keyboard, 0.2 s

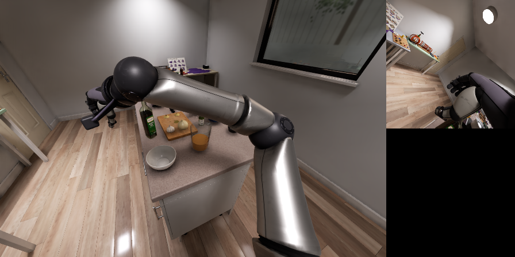R -239 176 298, -37 90 23, -77 -43 47, 44, tips 13 11 104, 18 68 105, 3 68 105, -11 68 102. Base. Head -24 35. Camera 1467, 0 58 81, 100 0 0

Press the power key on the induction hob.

> d2 w1 B 0 8 -1.2
